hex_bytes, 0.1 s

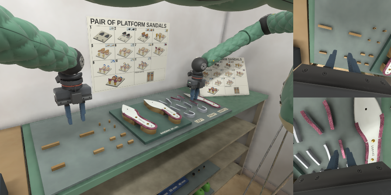R 315 387 989, 0 100 0, 86 0 52, 23. L -241 310 537, 0 100 0, 80 0 60, 34. Camera 441, 2 37 93, 100 -4 0

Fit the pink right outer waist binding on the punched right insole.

7F1802803800800800CA7800800800800800800B13
